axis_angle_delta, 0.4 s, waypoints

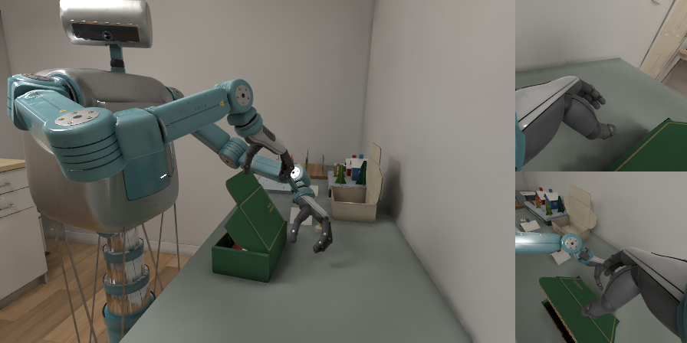R 493 -11 246, -27 34 -90, 91 39 -13, 77, tips 15 1 125, 21 93 126, 4 92 125. L 604 0 62, -23 -72 -66, -97 20 12, 47, tips 15 -16 124, 21 -78 125, 4 -78 125. Base. Camera 694 -694 412, -30 93 -23, 95 31 1

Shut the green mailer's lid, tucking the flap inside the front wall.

right position: 0.1 2.0 -0.6; rotation: -0.05 0.01 1.00 5.6; thumb: 0.0 0.1 0.0; index: 0.0 0.0 0.0; middle: 0.0 0.0 0.0
left position: -0.1 -0.1 -0.1; rotation: 0.99 -0.17 0.02 0.3; gripper: 4.7; thumb: 0.0 0.0 0.0; index: 0.0 0.0 0.0; middle: 0.0 0.0 0.0
base: 0.0 0.0 0.0
